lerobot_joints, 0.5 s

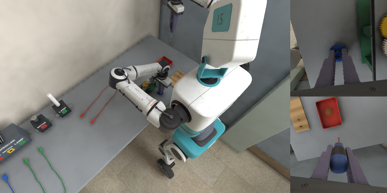R joints 117 32 -101 59 -73 105 -49, 560 -281 299, -1 -1 -100, 97 -26 0, 29. L joints 97 12 -109 111 -90 71 14, 338 4 32, 0 0 -100, 99 12 0, 15. Torso joints 383. Base. Camera -110 484 1006, 42 -32 -85, -63 -78 -2
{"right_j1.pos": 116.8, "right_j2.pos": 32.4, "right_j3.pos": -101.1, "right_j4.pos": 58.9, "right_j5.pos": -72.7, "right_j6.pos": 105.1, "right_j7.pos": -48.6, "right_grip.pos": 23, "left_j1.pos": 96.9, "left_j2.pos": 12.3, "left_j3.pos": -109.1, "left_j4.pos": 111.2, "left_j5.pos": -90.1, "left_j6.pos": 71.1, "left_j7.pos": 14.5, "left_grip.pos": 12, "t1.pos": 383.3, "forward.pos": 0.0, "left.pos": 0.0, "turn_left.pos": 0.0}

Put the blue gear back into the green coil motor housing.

{"right_j1.pos": 116.7, "right_j2.pos": 32.4, "right_j3.pos": -101.1, "right_j4.pos": 58.8, "right_j5.pos": -72.7, "right_j6.pos": 105.1, "right_j7.pos": -48.6, "right_grip.pos": 0, "left_j1.pos": 105.7, "left_j2.pos": 14.9, "left_j3.pos": -100.5, "left_j4.pos": 110.7, "left_j5.pos": -77.9, "left_j6.pos": 78.8, "left_j7.pos": 10.0, "left_grip.pos": 9, "t1.pos": 383.4, "forward.pos": 0.0, "left.pos": -0.1, "turn_left.pos": 0.0}
